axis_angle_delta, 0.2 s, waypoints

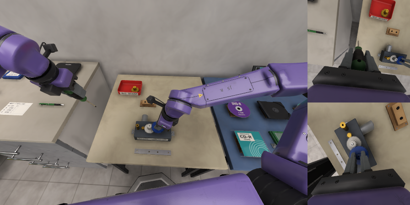R 363 -68 91, 14 27 -95, 88 -47 0, 16. L 460 235 254, 30 -7 -95, -20 -98 0, 35. Base. Head -8 52. Camera 125 -10 575, 61 -9 -79, -15 -99 0

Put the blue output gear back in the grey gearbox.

right position: 0.0 -0.1 -0.7; rotation: -0.85 -0.52 0.00 0.1; gripper: 0.0
left position: 0.0 0.0 0.0; gripper: 2.5
base: 0.0 0.0 0.0
